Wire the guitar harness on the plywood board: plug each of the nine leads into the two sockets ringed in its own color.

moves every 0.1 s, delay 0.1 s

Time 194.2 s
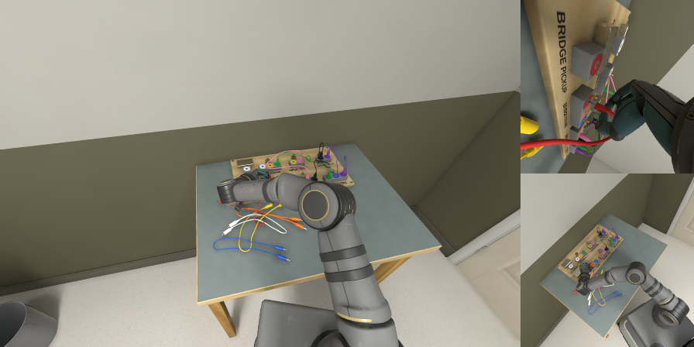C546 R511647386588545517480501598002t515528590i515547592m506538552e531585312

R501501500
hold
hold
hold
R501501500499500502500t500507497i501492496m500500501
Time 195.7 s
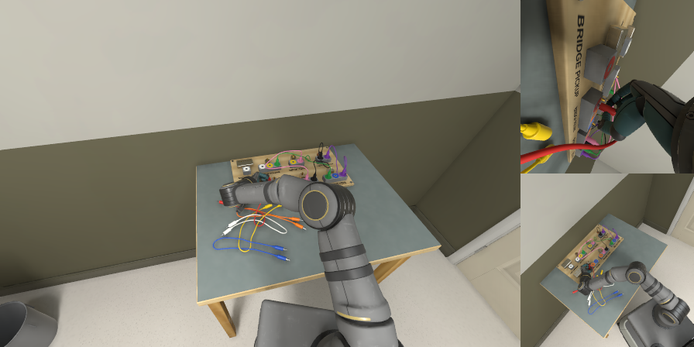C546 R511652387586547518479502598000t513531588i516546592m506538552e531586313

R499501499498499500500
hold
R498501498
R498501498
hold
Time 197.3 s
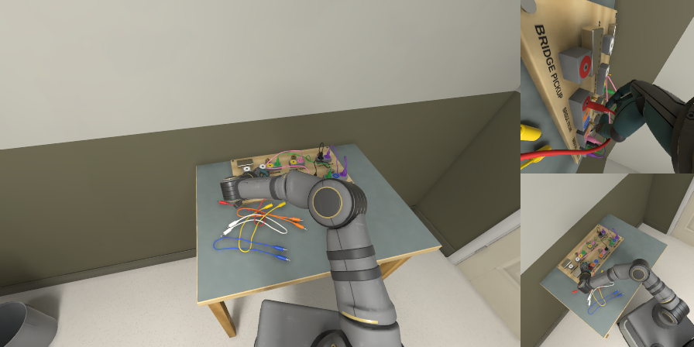C546 R510647386579559517483494598008t513525590i515553591m506537555e536582311

Rm499499504
Rm500499504
Rm500500502
hold
Rm500500501
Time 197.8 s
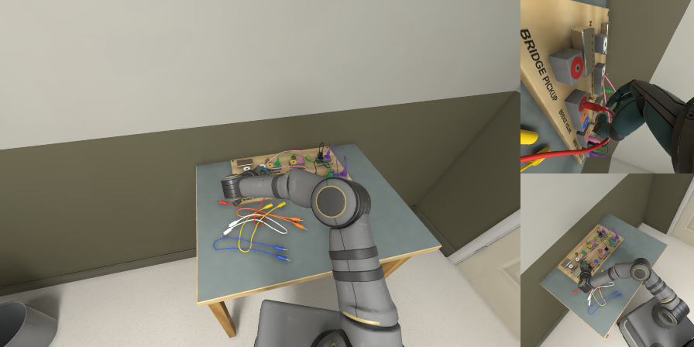C546 R510646386577562517485491598009t515525591i515555591m505537562e537581311

R502500500
hold
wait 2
R499500499t499502500i500497500
R498500499t499504500i500495500
R498500499t500504500
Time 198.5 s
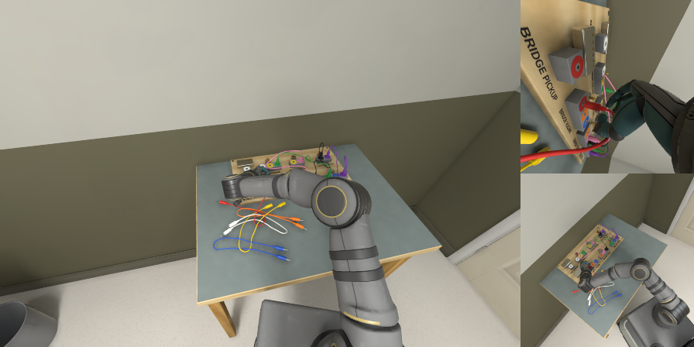C546 R510646386577562517485492598008t515525591i515554592m505537562e537581311

Rt500503500i501495500
Ri500495500
Rt500501500i501495500
Rt500503500i501495500
R501500500t500504500i500500499
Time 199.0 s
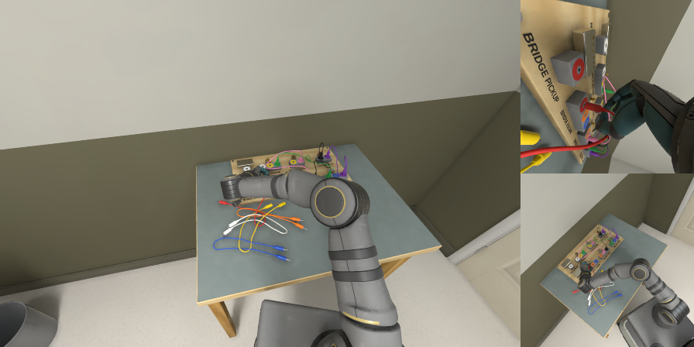C546 R510646386577562517485492598000t515529591i515547592m505537562e536581311

Rt500504500i500501500
Rt500501499i500497499
Rt501503497i501493497m500500498
R501501500t501506496i502490496m500500497
R502503500t501507496i502491495
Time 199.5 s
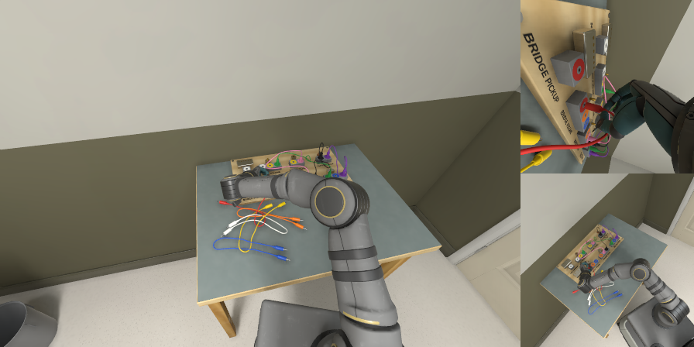C546 R510646386577562517485492598000t514531591i516546592m505537562e536581311

R502507500m500500497
R503511500m500500497
R503514500
R503518500i499492496m500500497
R502520499
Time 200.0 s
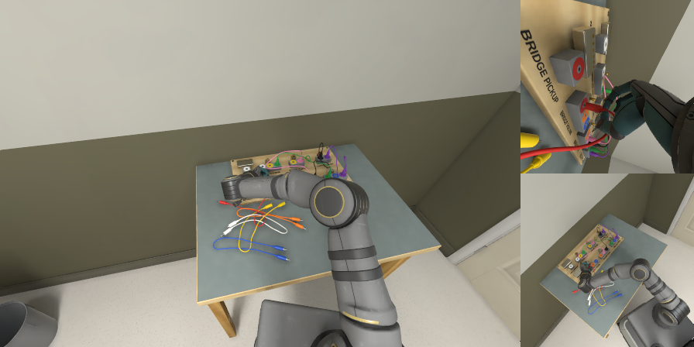C546 R510647387577562518485490598000t514531590i518544590m505537557e536582312

R502520498
R500518497i499494500m500500498
R499512496
R498506496
R498505497m500501498
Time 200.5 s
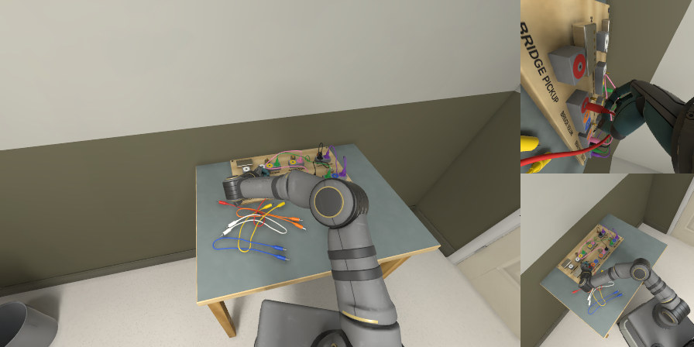C546 R511648387576562518486490598000t513532590i517542586m505537554e536582312

hold
hold
R499504497
R499502497t503504497i500500501m500500502
R499501497t502498499i498507503m500500505
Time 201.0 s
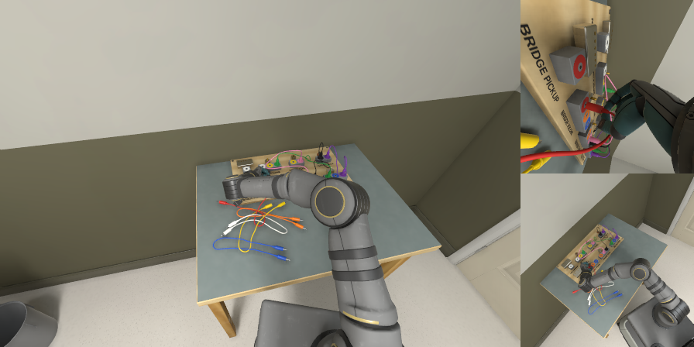C546 R511647387577562517485491598000t512532591i517542588m505538553e536582311

R498500498t502493501i498512504m500498507
R499498498t502492501i498512503m500499507
R500496500t501493500i498509501m500499504
R501496500t500497500i499503500m500500503
R501497500
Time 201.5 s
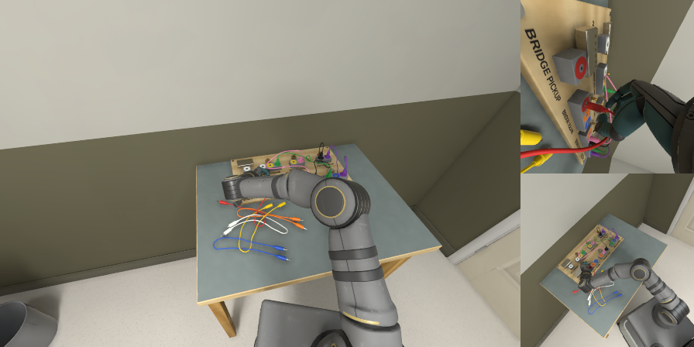C546 R511647386577562517485492598008t515525591i515554592m505536560e537581311

Ri500499500
hold
R501499500
Rt500500499
hold
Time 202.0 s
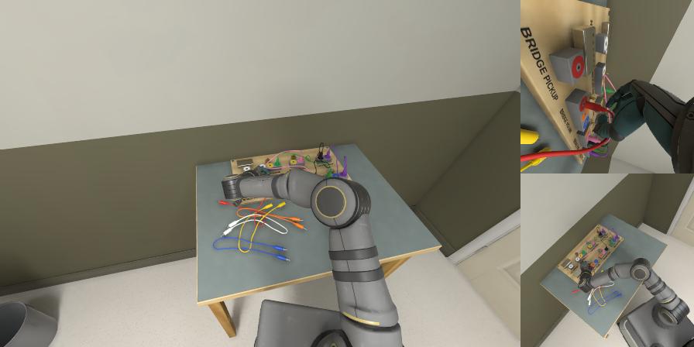C546 R511646386577562517485492598009t514524591i515555592m505536562e537581311

hold
R500500499t500502500i500497500
R499500499t500504500i501495500
Ri501495500
R499500500i501495500
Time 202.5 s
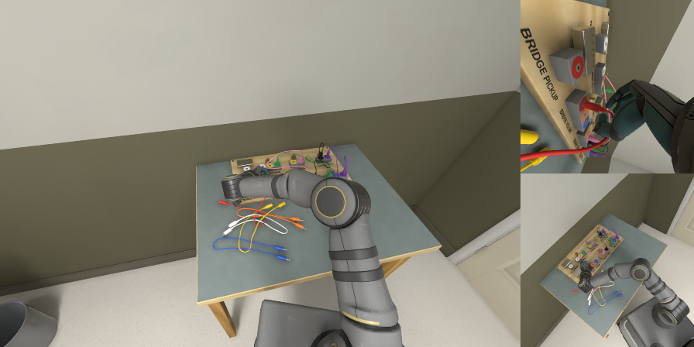C546 R510646386577562517485492598006t515526590i515552592m505536562e536581311

Rt500502500i500495500
Ri500495500
Rt500502501i500495500
Rt500503500i501495499
Rt500504500i500500499
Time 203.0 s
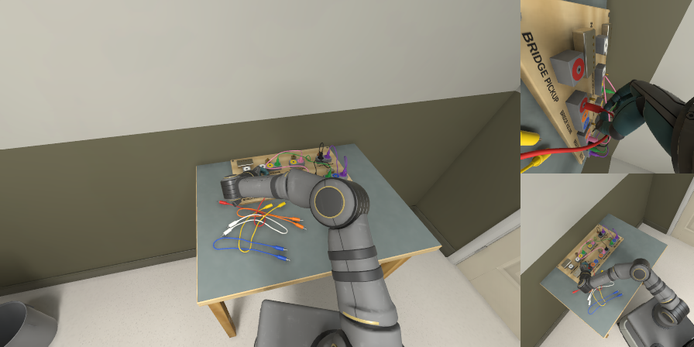C546 R510646386577562517485492598000t515529590i516546592m505536562e536581311

Rt500502499i501497498
Rt500505497i501494496m500500498
R501501500t501507496i502491495m500500497
R502503500
R502507500m500500497
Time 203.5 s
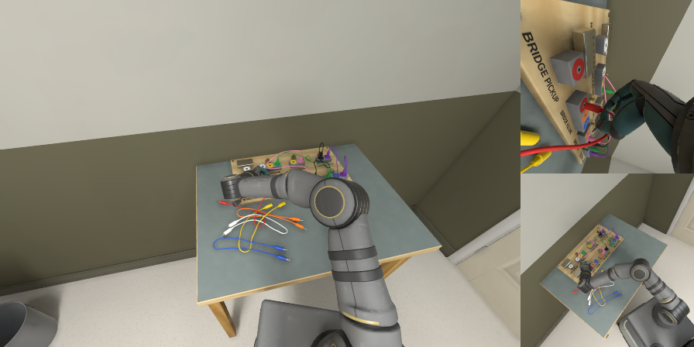C546 R510646386577562517485492598000t515531590i516544592m505536561e536581311

R503510500m500500497
R503513500
R503516500m500500497
R503519500
R502516500
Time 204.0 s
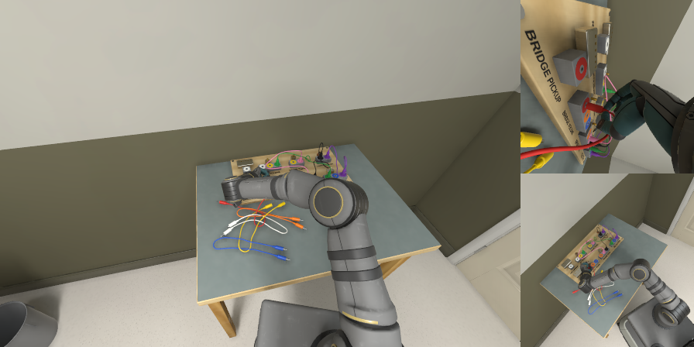C546 R510647387577562518485490598000t513531590i516545591m506536557e536582312

R501514499498500500500m500501498
R501509499
R501504499
R501503499
R501503499
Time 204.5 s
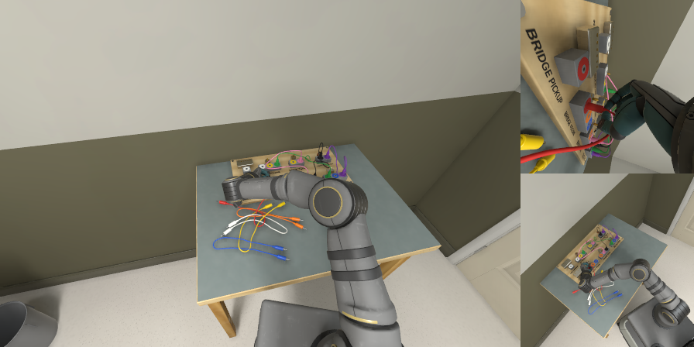C546 R510648387576562518485490598000t513531589i516545590m506537554e536582312

hold
R501503499
hold
Rm500501499
R501502499t502502498i501497498m500500501
R500500499t501495501i499507500m500500505
R497497498t500489501i498514501m500498507
R491492497t500488502i498514501m500499507
R482480495t500491501
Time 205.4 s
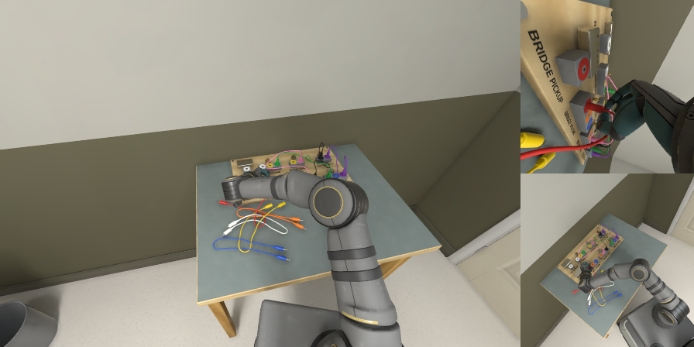C546 R510648386577562517485492599003t514528590i515550591m506537557e536581311

R474468494m500500503e489495496
R471456493i500501500e488492493
R473450493e488490492
R480456494
R488467496t500501500
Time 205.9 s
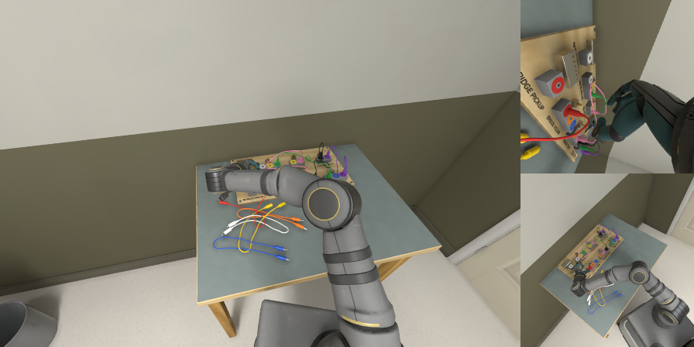C546 R501636384577562517485492599016t514519591i514560592m506536562e531579309

R495482499
hold
hold
hold
B499501500
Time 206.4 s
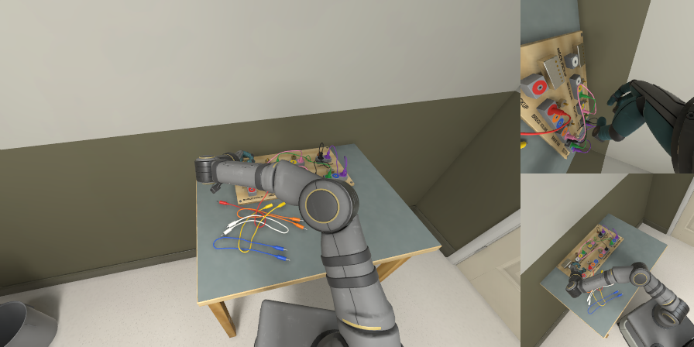C546 R496625383577562517485492599016t514520591i514560592m506536562e530577307

B493506500
B482516500
B471527500
B464534500
B463535500
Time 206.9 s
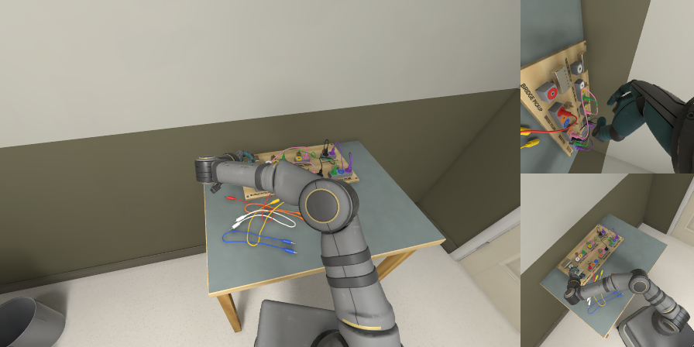C546 R496625383577562517485492599016t514520591i514560592m506536562e531577309

B468530500
B477521500
B489510500
B498510500
B500522500
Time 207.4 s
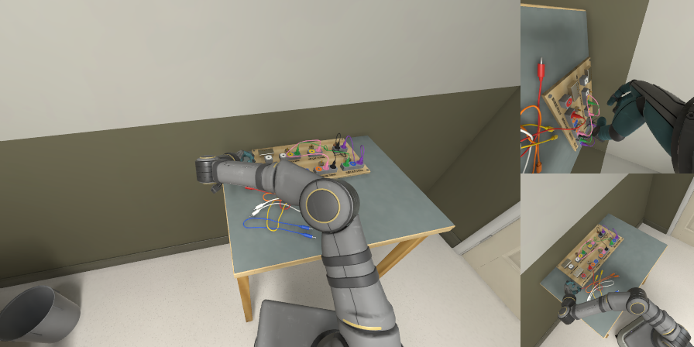C546 R497625383577562517485491599016t514520591i514560592m506536562e531576308

B497537500
B495547500
B495548500
B497541500
B498526500
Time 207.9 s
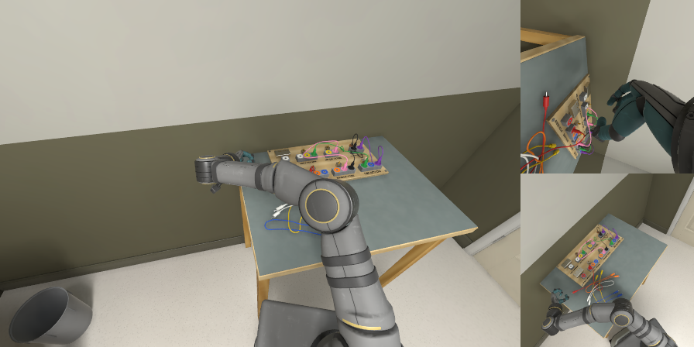C546 R496625383577562517485492599016t514520591i514560592m506536562e533577307

B499510500
hold
hold
hold
hold
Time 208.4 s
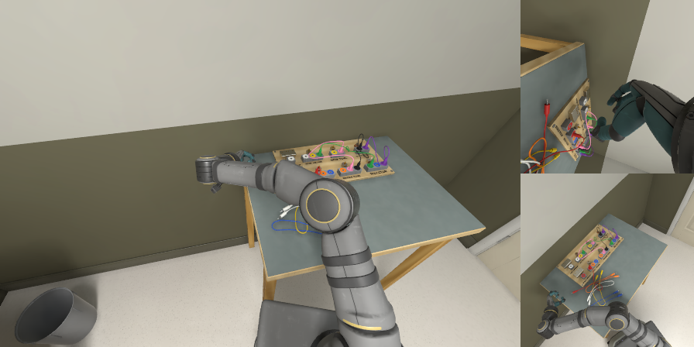C546 R496625383577562517485492599016t514520591i514560592m506536562e530577307

hold
hold
R506497500501503502500
R511495499502506505500
R520493498504513510500
R527492497506519514500
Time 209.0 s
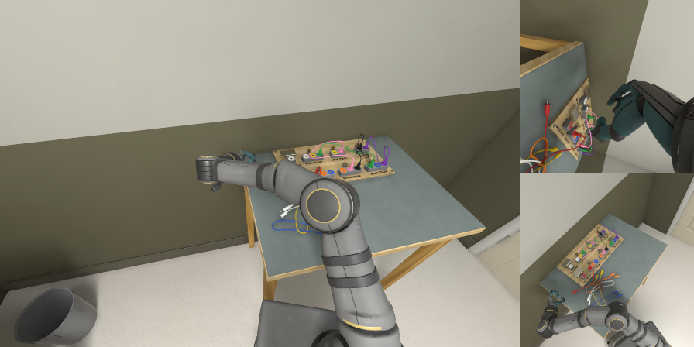C546 R498625383576563515488490599016t514520591i514560592m506536562e530576307

R533492497508525518500
R535493497511530520500
R535496496513532520500
R533498496515534518500
R531501496516534516500
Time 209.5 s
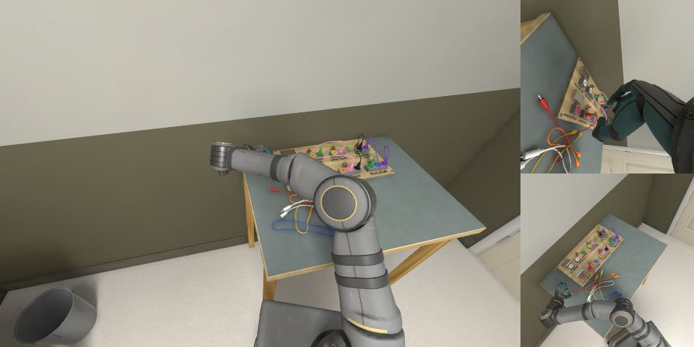C546 R509623381562579501524480595016t514520591i514560592m506536562e536574306

R530503496517534515500
R529505496518534514500
R527506495519534512500
R526508495521534510500
R525510495522534509500e502502502
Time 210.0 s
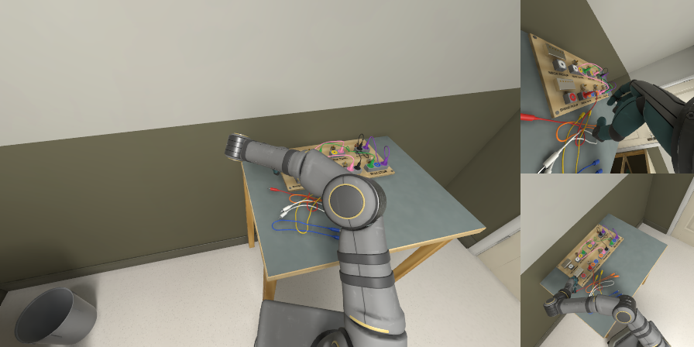C546 R522625379538593497576471558016t514520591i514560592m506536562e540574307

R524511495522534508500e498500500
R523512495523533506500e496500500
R522514496523533505500
R521516496524533503500
R520519496524533502500e496508505
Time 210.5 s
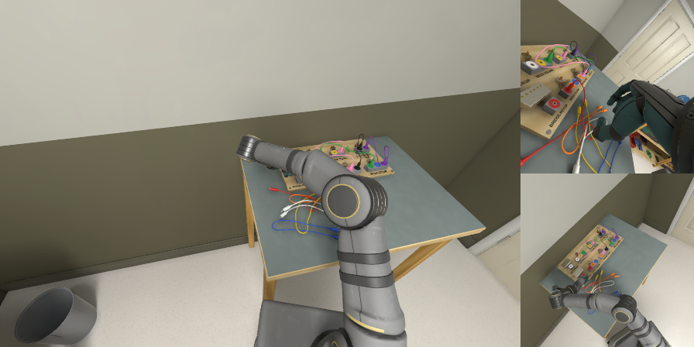C546 R532630377530595513595470502016t514520591i514560592m506536562e540575307

R519521496525533501500e495509505
R519523496526532500500
R519525497526532499500
R518529498525531498500
R517532498524530497500
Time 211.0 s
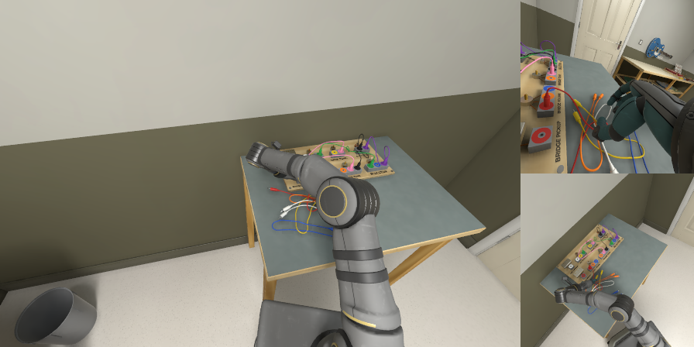C546 R541639376540586531582481446016t514520591i514560592m506536562e539580310

R515533499521526497500
R513532499517520497500
R510526500510512499500
R507519500505506499500
R504510500
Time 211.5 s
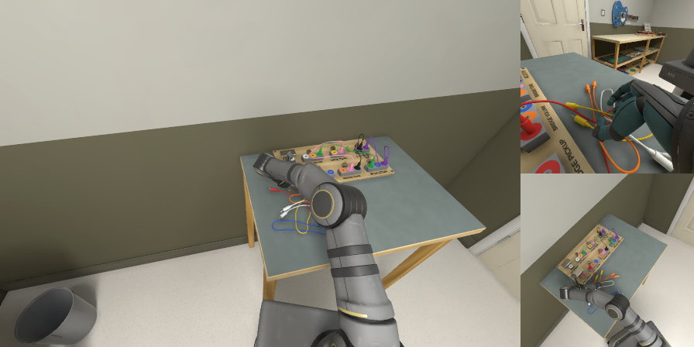C546 R547653375556574538557499418016t514520591i514560592m506536562e538589315

R502504500
hold
hold
Rt499497500i499502500
Rt499492500i499508500
Rt499486504i499513504
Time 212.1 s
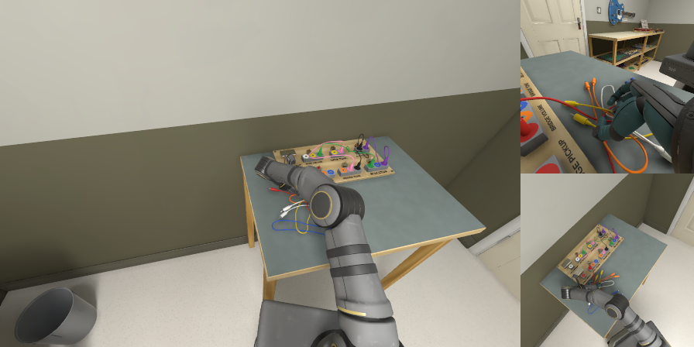C546 R548655376557573538555500417016t514520591i514560592m506536562e538591316

Rt499484509i499517510
Rt500486512i500514512
hold
Rt500496504
Rt500498501
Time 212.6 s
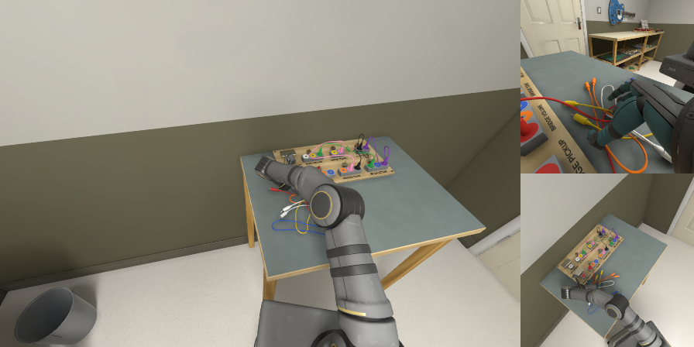C546 R548655376557573538555500417046t513500602i513581604m506536562e538591316

hold
hold
R502499500
R507498502499501500500
R514497503497503500500
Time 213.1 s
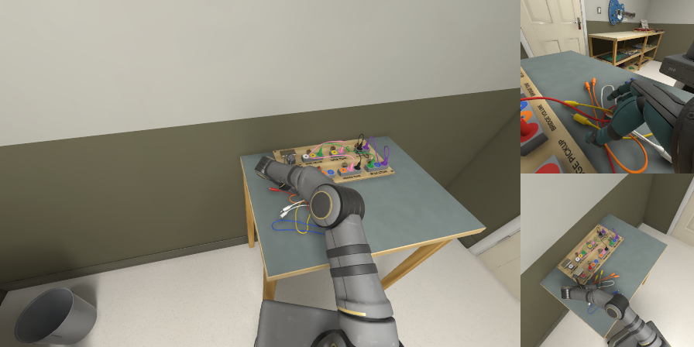C546 R548655376557573538555500417047t513498603i513580605m506536562e538591316

R519499505493506500500
R521501506491508499500
R519505506491508499500
R515509504493506499500
R509511502
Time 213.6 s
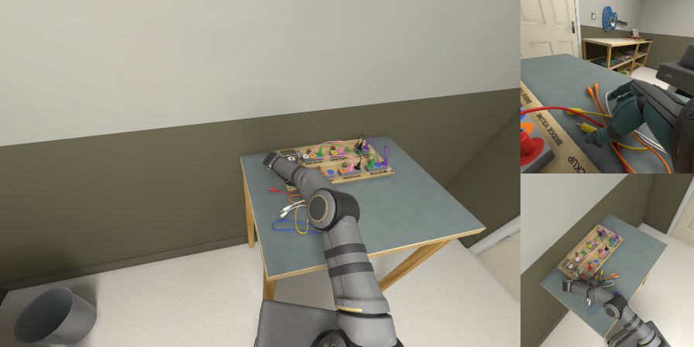C546 R555655377560575527549492413047t513498603i513580605m506536562e538599318

R505511500
R503507498
R504503495
R505500492
R506499490
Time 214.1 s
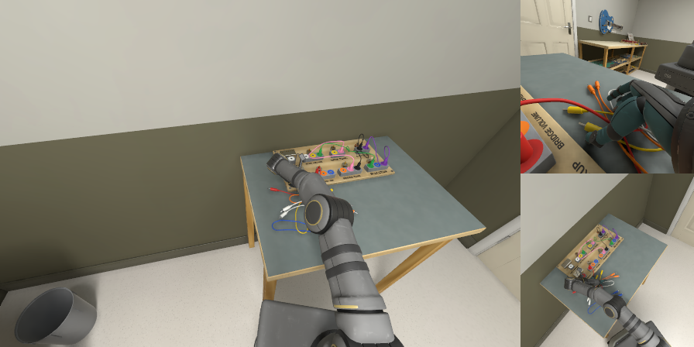C546 R558660377561576521545488412048t513498603i513580605m506536562e538603319

R506499489
R506499490
R504496494
R502491498t499500500
R500486500
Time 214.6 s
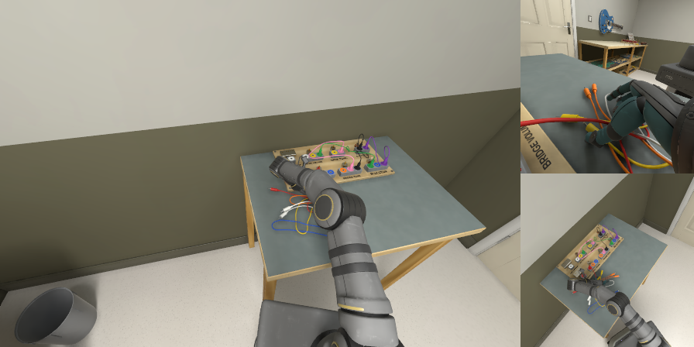C546 R560659373561576521545488412048t513498603i513580605m506536562e542597318

R500482500
R500486500
hold
hold
hold
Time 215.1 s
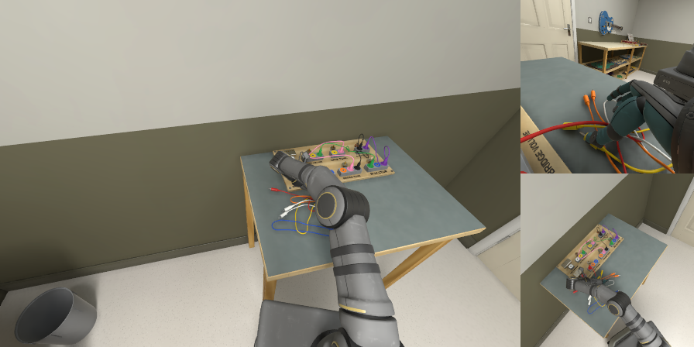C546 R560654373561576521545488412048t512498603i513580605m506536562e542594317

R501499499
R499499499t501502498i500497496
R491501499503500500500t500506493i499491489
R482503499506500500500t500512487i500489487
R476504499509500501500t500512489i500490490
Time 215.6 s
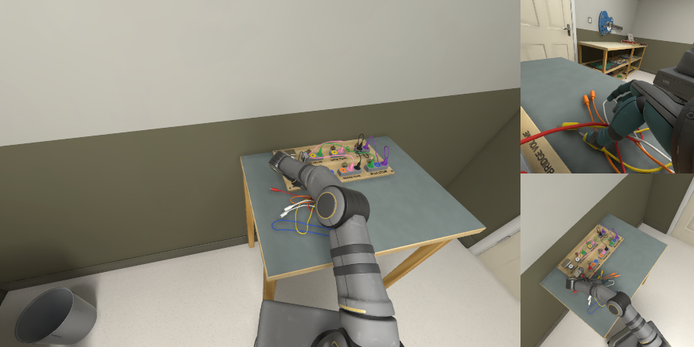C546 R559654373561576522545489412043t513500602i513576601m506536562e542594317

R475504499509500501500t500511493i501490496
R480503499507500501500t501509497i501491499
R486502499505500500500t500502499i501497499
R493501499t500504499i500496498m500500498
Rt500502500i500498500m499500500
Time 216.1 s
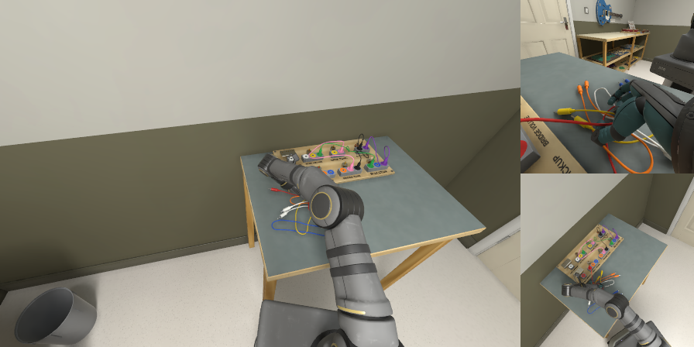C546 R550655373561573530545499411021t514515591i514561592m506536562e539593316

hold
Rt501502500m500500501
Rt500501500i500498500
Rt500499500i500500501
Rt500501500i500501500 B500502500
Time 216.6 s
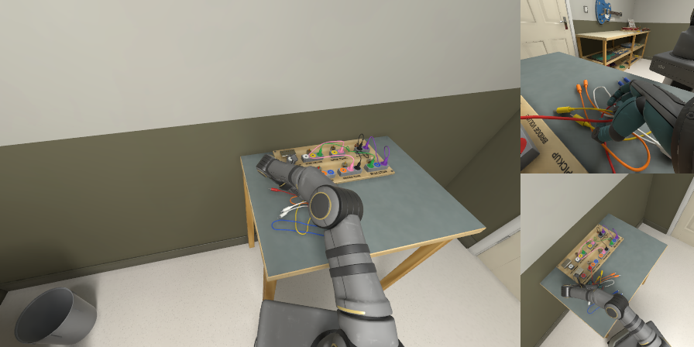C546 R549655373561573531545500411017t514518591i514559591m505536562e538593316

Rt500502500i500501500 B499512500
B498528500
R498499500500500500500 B497541500
B496544500
B496537499
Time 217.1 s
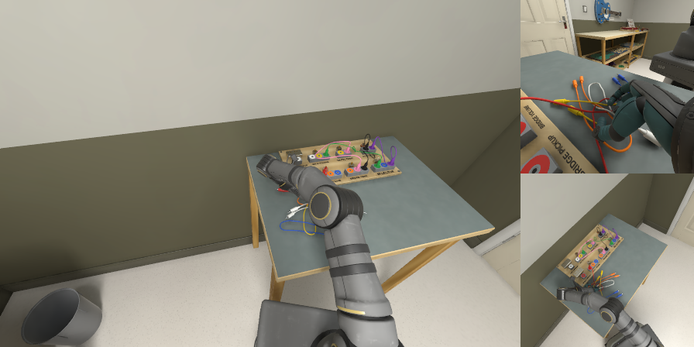C546 R549655373561573531545500411016t514520591i514559592m505536562e538593316

B498522499
hold
hold
hold
hold
